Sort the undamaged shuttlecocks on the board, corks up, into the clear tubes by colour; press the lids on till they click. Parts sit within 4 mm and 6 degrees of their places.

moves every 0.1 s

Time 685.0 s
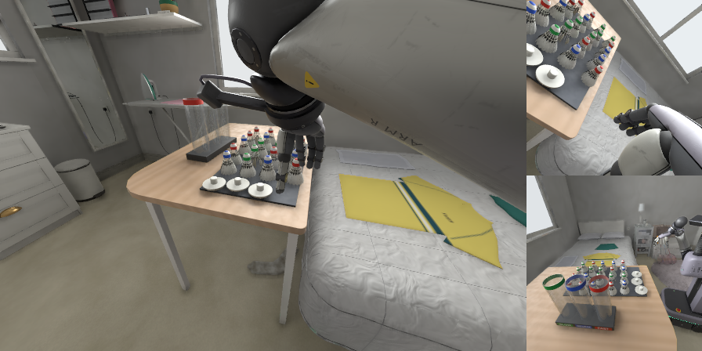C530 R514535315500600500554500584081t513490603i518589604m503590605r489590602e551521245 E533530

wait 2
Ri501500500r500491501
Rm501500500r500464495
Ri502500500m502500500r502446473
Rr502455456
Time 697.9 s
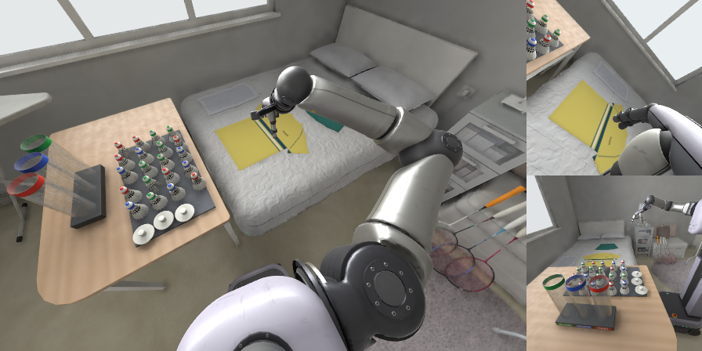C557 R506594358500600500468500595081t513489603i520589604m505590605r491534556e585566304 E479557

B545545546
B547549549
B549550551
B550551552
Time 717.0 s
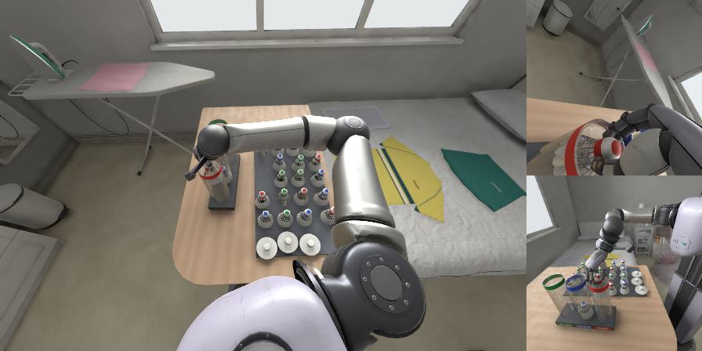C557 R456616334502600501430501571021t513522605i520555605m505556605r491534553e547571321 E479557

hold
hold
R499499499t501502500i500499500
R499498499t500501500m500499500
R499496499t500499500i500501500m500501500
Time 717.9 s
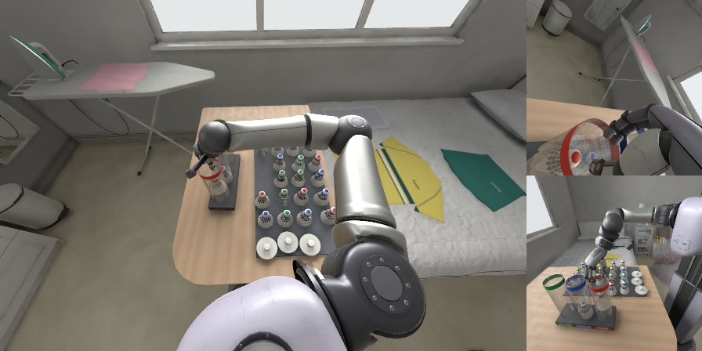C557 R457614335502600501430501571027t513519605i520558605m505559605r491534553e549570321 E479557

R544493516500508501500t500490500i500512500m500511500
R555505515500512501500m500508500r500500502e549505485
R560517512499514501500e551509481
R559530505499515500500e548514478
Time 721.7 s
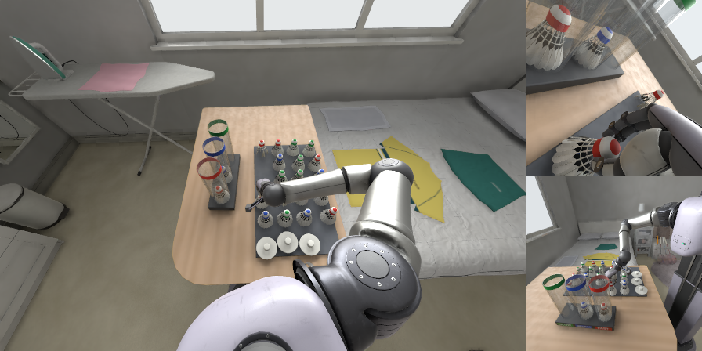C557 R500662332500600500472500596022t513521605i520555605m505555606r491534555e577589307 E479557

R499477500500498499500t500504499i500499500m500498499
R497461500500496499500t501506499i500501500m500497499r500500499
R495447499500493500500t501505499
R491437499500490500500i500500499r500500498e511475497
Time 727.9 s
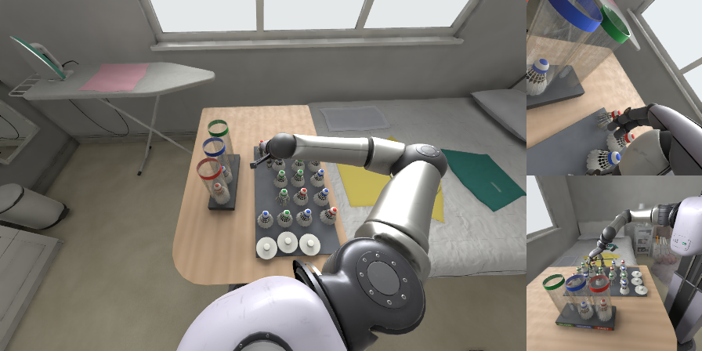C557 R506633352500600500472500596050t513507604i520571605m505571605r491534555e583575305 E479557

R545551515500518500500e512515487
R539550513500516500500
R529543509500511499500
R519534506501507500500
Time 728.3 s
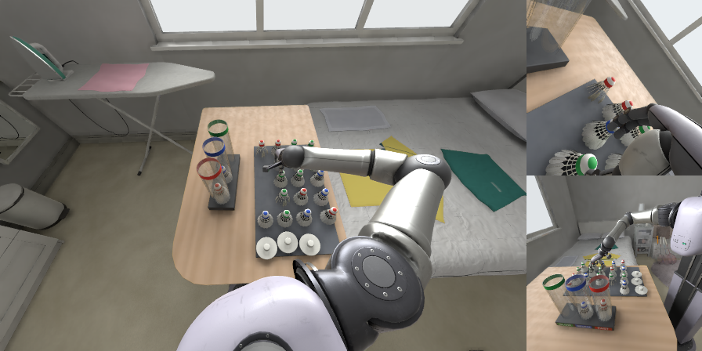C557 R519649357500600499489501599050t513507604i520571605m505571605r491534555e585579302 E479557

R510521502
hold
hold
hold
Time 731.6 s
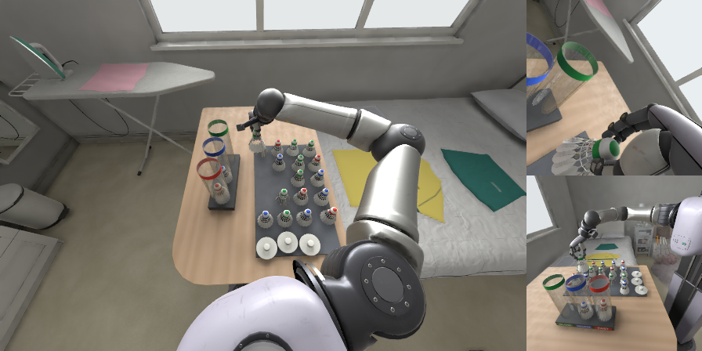C557 R493610369500600500465500594022t513520605i520554606m505554605r491534553e571569313 E479557

R450450517500490500500
R448454518501490500500
R444461520501490500500e444485516
R441468521501490500500e438490514
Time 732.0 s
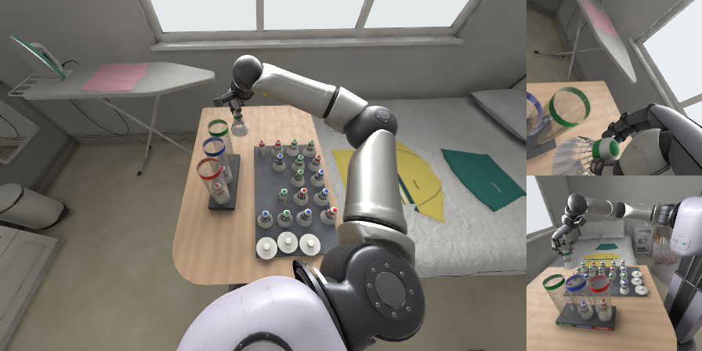C557 R477596375500600500455500589022t513520605i520554606m505554605r491534553e556563319 E479557

R441482521500491500500
R443493519500492500500
R454504516
R466509511
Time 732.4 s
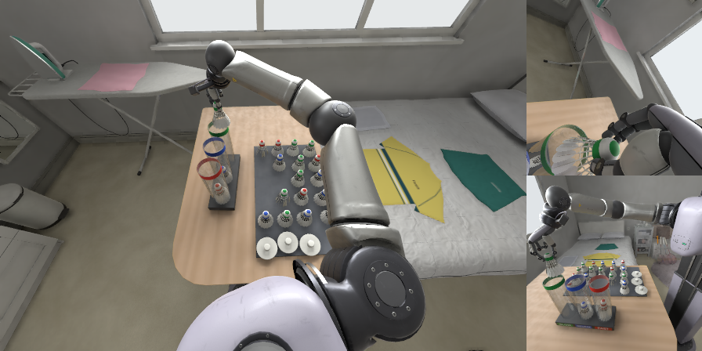C557 R460594382500600499448501585022t513520605i520554606m505554605r491534553e537562322 E479557

R480511507
R490510503
R496507500
hold
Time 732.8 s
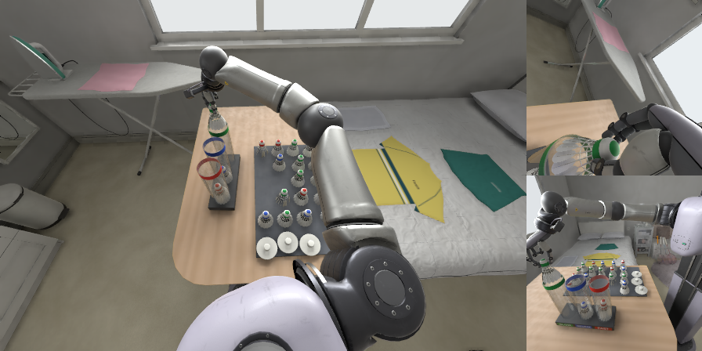C557 R456597383500600499448501585022t513520605i520554606m505554605r491534553e530563321 E479557

hold
hold
R500499499
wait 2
R500500499
R500501499
R500503499
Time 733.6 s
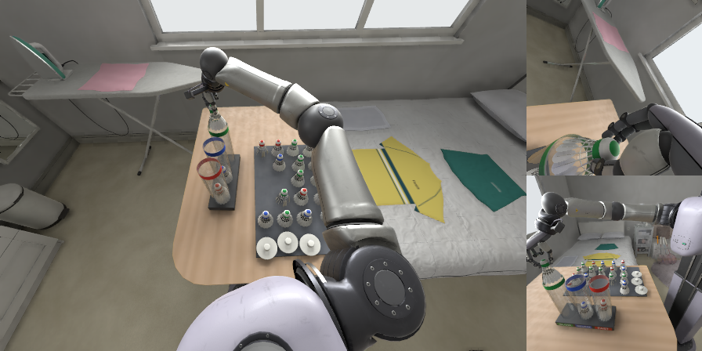C557 R456598383500600500448500585022t513520605i520554606m505554605r491534553e531563322 E479557

R500504499
R500505498
R500506498
R499510498
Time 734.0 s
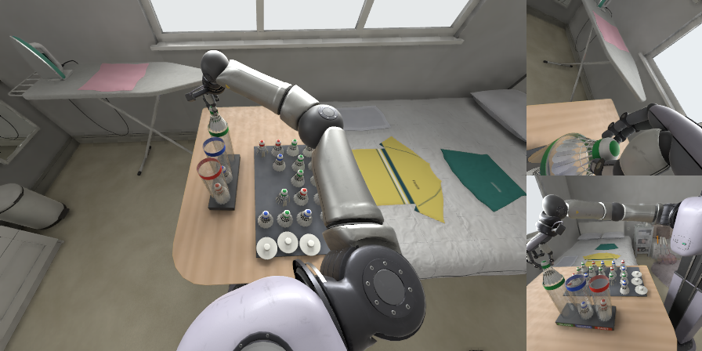C557 R457599383500600500448500585022t513520605i520554606m505554605r491534553e531564322 E479557

R499515498
R500525499
R500535499
R500539499500500501500
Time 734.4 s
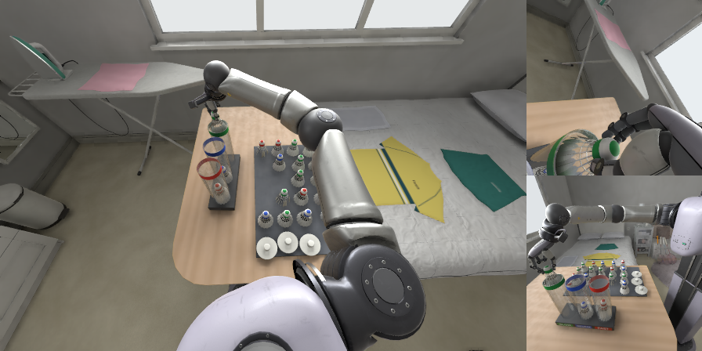C557 R457606383500600500448500585022t513520605i520554606m505554605r491534553e532567322 E479557

R500537498
R500525498
hold
hold
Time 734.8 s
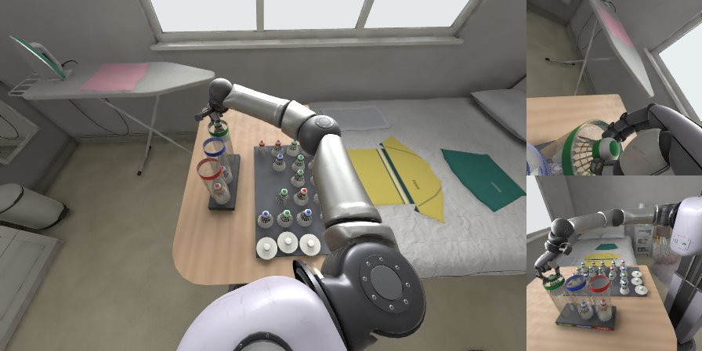C557 R457616383499600499448500585022t513520605i520554606m505554605r491534553e532571322 E479557

hold
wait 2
R499499499
Rt499502500m500499500
R499498499t500501500
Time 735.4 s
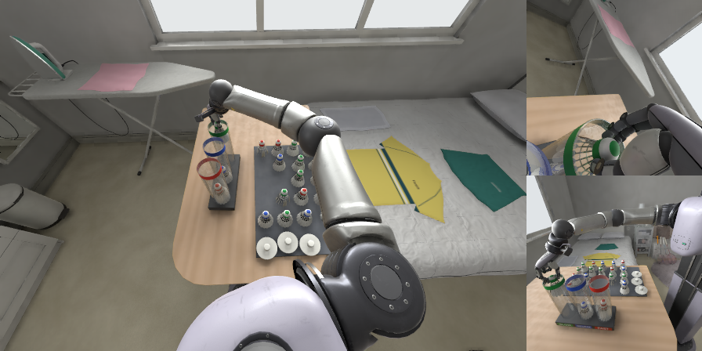C557 R457616383499600499448500585022t512520605i520554606m505555605r491534553e532571322 E479557

Rt500499500i500501500m500501500
R500495499t500498500i500503500m500502500
R501492498t500496500i500504500m500504500
R505485495t500495500i500505500m500505500
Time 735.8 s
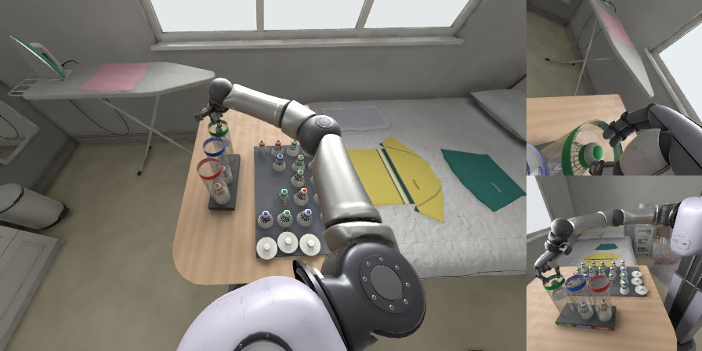C557 R457615383499600499448500585027t512517605i520557606m505557605r491534553e532571322 E479557

R512480491501501500500t500489500i500513500m500513500r500500501
R527481480501506500500t500491500i500513500m500513500e535493500
R541487468500511499500r500500502e552493496
R550499457500516499500e559497493
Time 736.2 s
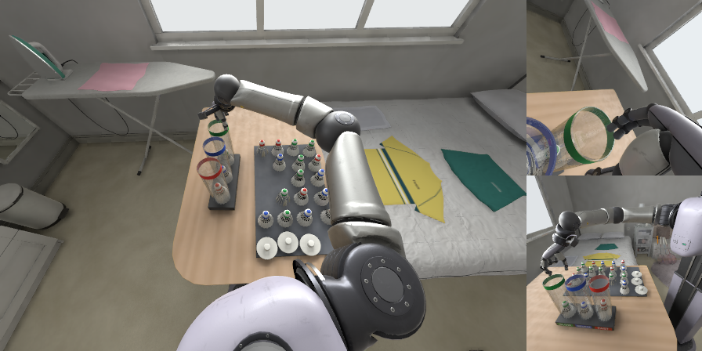C557 R465610377500600500453500589050t512508605i520570606m505570605r491534555e542568322 E479557

R552509450500518499500e560500489
R549519445500519500500e554505487
R545526442499519500500e547509486
R540531441499520500500t500501500e539511487
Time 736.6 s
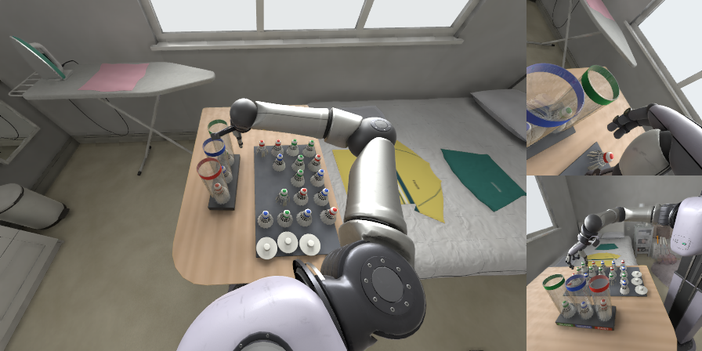C557 R480616361500600500472500596051t512507605i520571606m505571605r491534555e559569319 E479557

R537534440499520499500e531512487
R534537440500520499500e526516488
R532539440500519499500
R529540440500519500500
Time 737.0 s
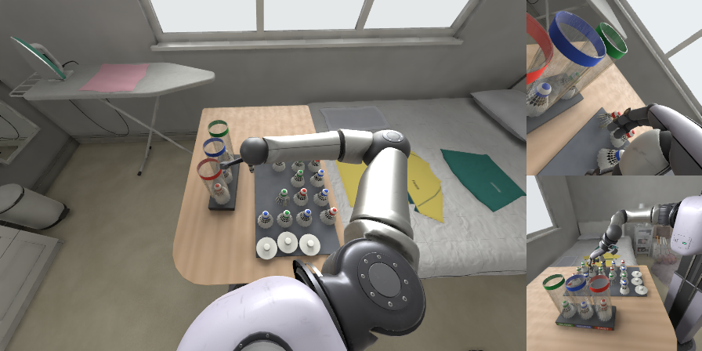C557 R491628343500600500493500600050t512508605i520571606m505571605r491534555e568575315 E479557

R526541440500520500500
R523543440500520500500
R521544441499520500500
R518544443499519500500e491532500
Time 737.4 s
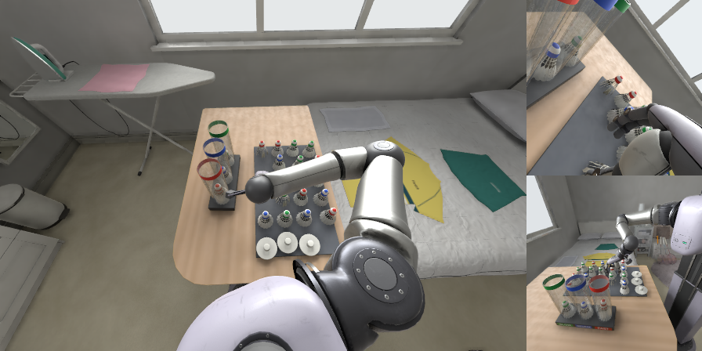C557 R499642324500600500514500599050t512508605i520571606m505571605r491534555e569581314 E479557

R516542448500517500500e488534499
R512537458500513500500
R507529470
R504519481
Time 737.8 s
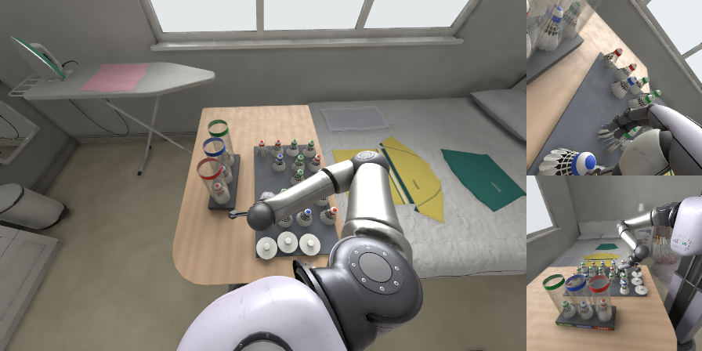C557 R503652312500600500527500596050t512508605i520571606m505571605r491534555e566590313 E479557

hold
hold
hold
hold
R499510500t500502500i500496500m500496500
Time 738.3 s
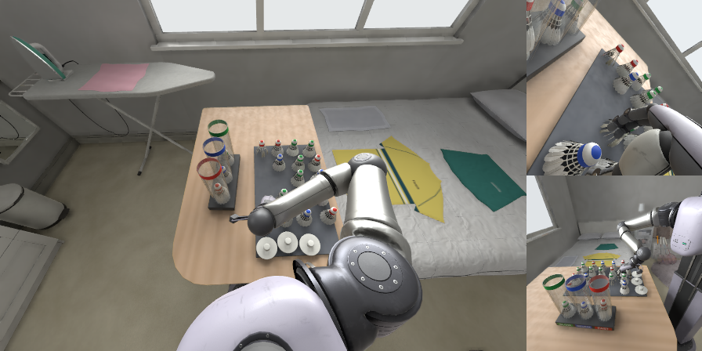C557 R503654310500600500528500596050t512508605i520571606m505571605r491534555e565591313 E479557

R499519500t500503500m500495500
R499525500i500495500m500495500
R499524499t500504500i500495500m500495500
R499516499i500495500m500495500
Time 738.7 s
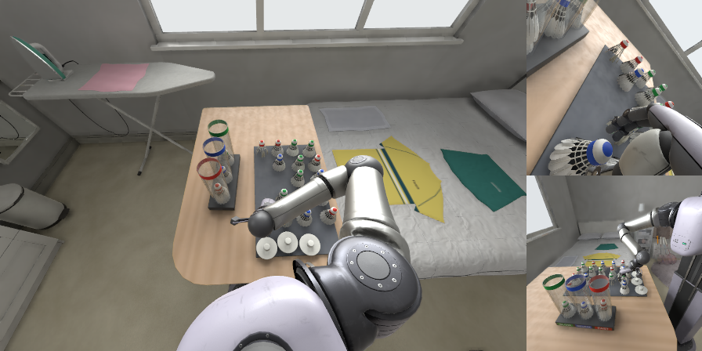C557 R503660311500600500528500596042t512511605i520566606m505566605r491534555e564594313 E479557

R499509499t500504500i500494500m500495500
Rt500505500i500494500m500495500
Ri500494500m500495500
Rt500505500i500494500m500495500
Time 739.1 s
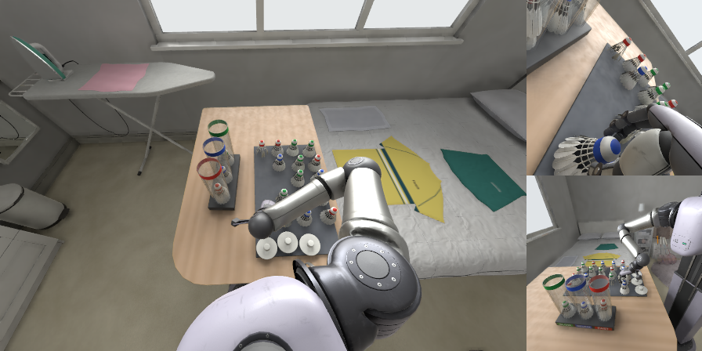C557 R503663310500600500528500596031t512516605i520558606m505560605r491534555e564595313 E479557

Rt500506500i500494500m500495500
Rt500506500i500494500m500495500
R499498500t500506500i500494500m500495500
R498489502t500501500i500499500m500494500
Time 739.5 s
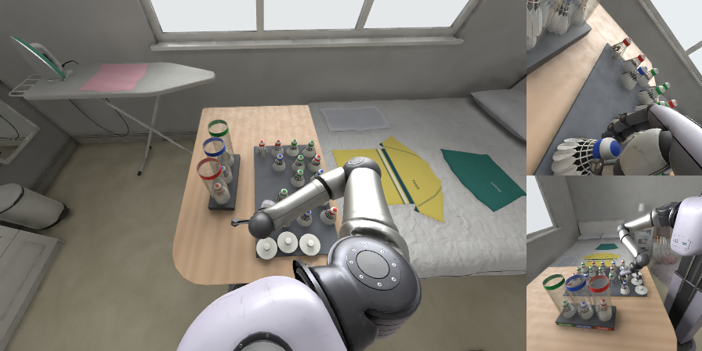C557 R503663310500600500528500596021t512520605i520553606m505554606r491534555e564595313 E479557

R497478506500498500500t500504499i500498499m500499499e506491501
R495463512500493500500r500500499e511481501
R493451518500488499500t501505499r500500498e516473501
R490442524500483500500
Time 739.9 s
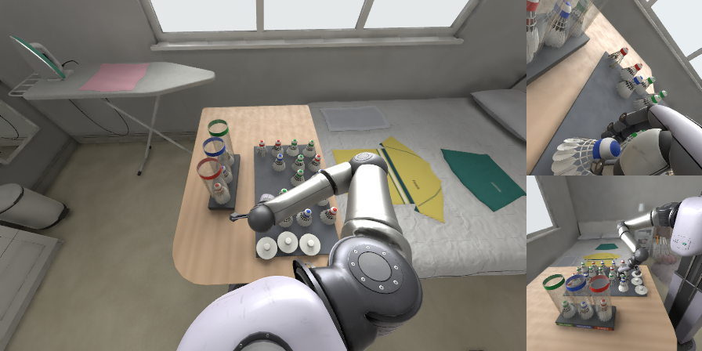C557 R502654314500600500523500597021t512520605i520553606m505554605r491534555e566590313 E479557

R488438527500481500500
R486437529500480500500
R484437531500480500500
R481438532500480500500
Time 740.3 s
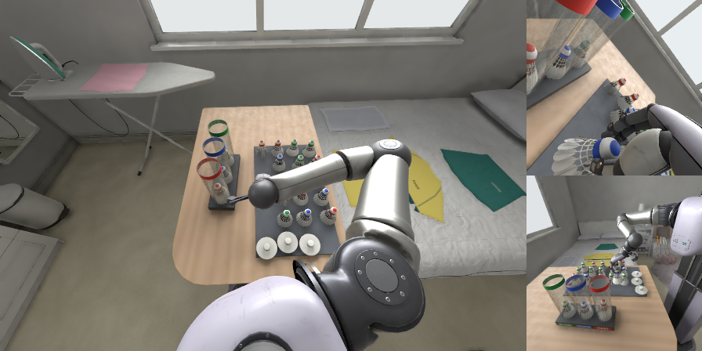C557 R498635323500600499502501600021t513520605i520553606m505555605r491534553e572578313 E479557

R479439533501480500500e505474499
R477440533501481500500
R475442534501481500500
R471443535500480500500
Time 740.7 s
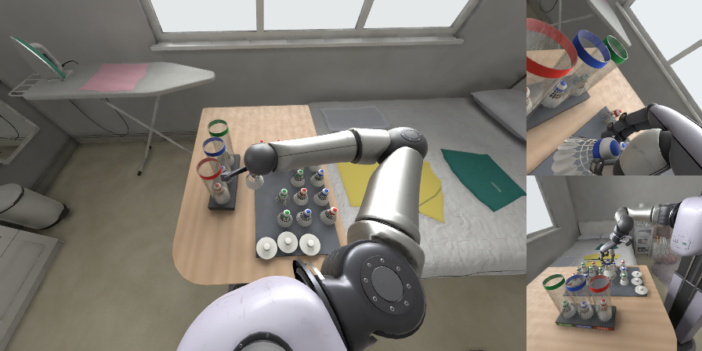C557 R492616333500600500481500598021t513520605i521553606m505555605r491534553e572569313 E479557

R467446535500480500500
R463449536500480500500
R458453536500480501500
R452461535501480501500e463488514
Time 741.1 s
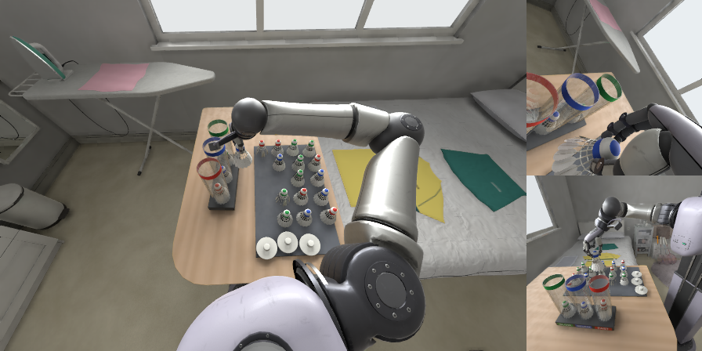C557 R481600345501600499461501592021t513520605i520553606m505555605r491534553e565563316 E479557

R447470534501481501500e456493515
R445483530501482500500
R446495526501485500500
R455504520501490500500
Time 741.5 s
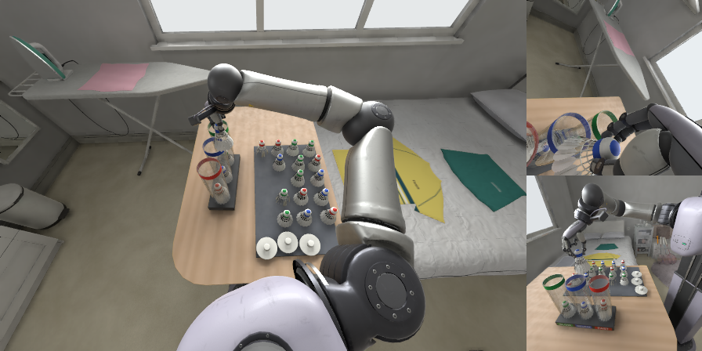C557 R467593354500600499445501584021t513520605i521553606m505555605r491534553e551560320 E479557

R467509514
R480511508
R490511503
R496508500
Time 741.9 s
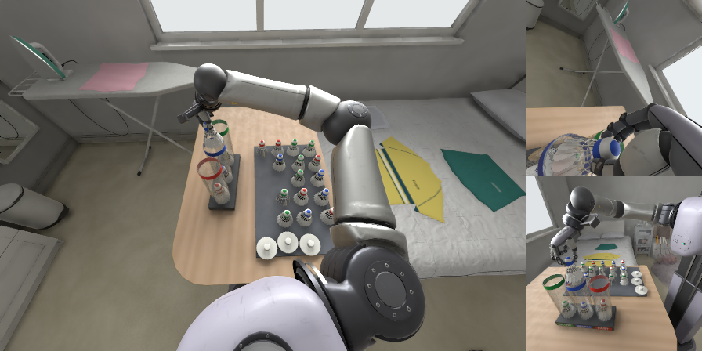C557 R457596359501600500440500580021t513520605i521553606m505555605r491534553e543562321 E479557

hold
hold
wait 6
R499500498
R499501498
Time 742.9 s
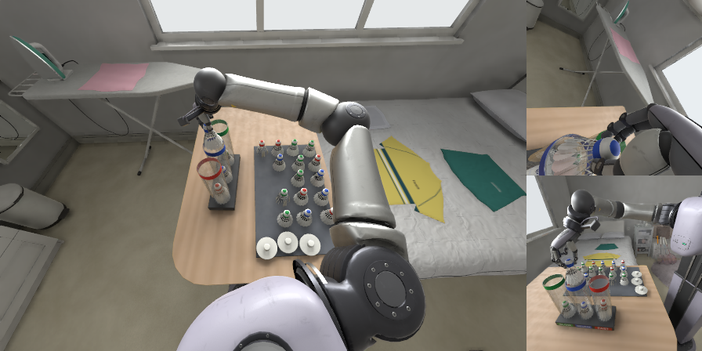C557 R456597359500600500440500580021t513520605i521553606m505555605r491534553e543562321 E479557

R499503498
R499505498
R500506498
R500507499
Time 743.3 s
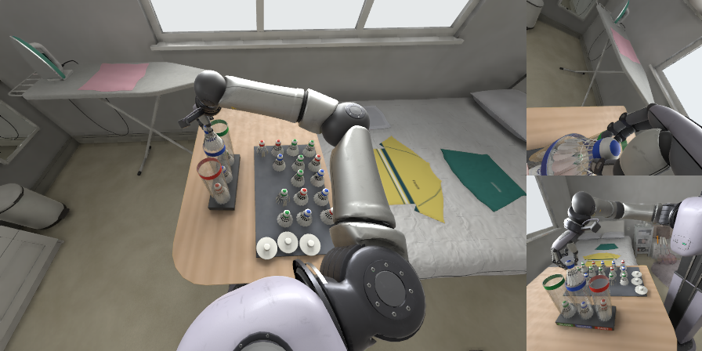C557 R456599359500600500440500580021t513520605i521553606m505555605r491534553e543563321 E479557

R500510499
R499515499
R499525499499500501500
R500535499
